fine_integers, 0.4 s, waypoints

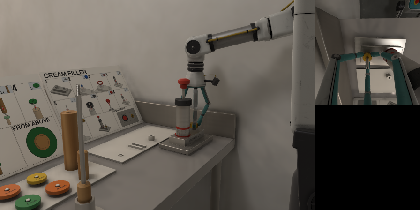R 484 -544 67, 0 0 -100, 48 88 0, 25, tips 0 -20 199, 17 9 199, -16 10 199. Base. Camera 1 391 371, 56 -80 -22, -82 -57 0
48371,-54353,6739,7827,30406,34,2534,0,-2002,19852,1675,877,19910,-1551,969,19885,0,0,0

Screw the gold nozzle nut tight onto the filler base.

48282,-54365,6776,716,31339,-27,3139,0,-2267,19841,1930,984,19906,-1834,1170,19896,-1,0,0
